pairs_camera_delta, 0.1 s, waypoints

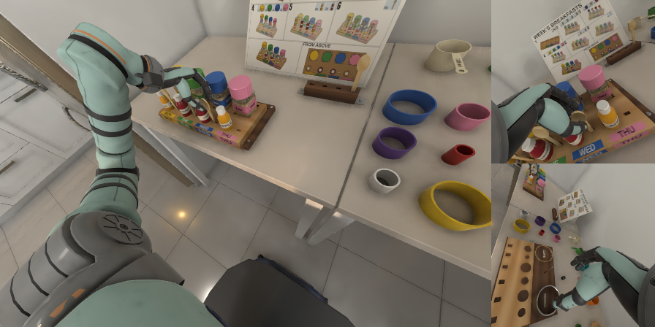R 601 25 -89, 20 51 84, -28 -79 54, 64, tips 12 1 105, 18 78 105, 4 78 105. L -103 -156 415, 45 50 74, -36 86 -36, 25, tips 13 -21 105, 17 -58 105, 3 -58 105. Base. Head 33 40. Camera 1151, -20 -51 -84

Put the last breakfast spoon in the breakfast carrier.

R: position x=+0 y=+0 z=+0 grip=+1 thumb thumb_x=+0 thumb_y=+0 thumb_z=+0 index index_x=+0 index_y=+0 index_z=+0 middle middle_x=-1 middle_y=+1 middle_z=+0 | L: position x=-4 y=-9 z=-15 rotation rx=+0.4 ry=+0.3 rz=+0.4 grip=-1 thumb thumb_x=+0 thumb_y=+0 thumb_z=+0 index index_x=+0 index_y=-1 index_z=+0 middle middle_x=+0 middle_y=-1 middle_z=-1 | base forward=+0 left=-1 turn_left=+0.0 | head pan=-0.4 tilt=+0.0
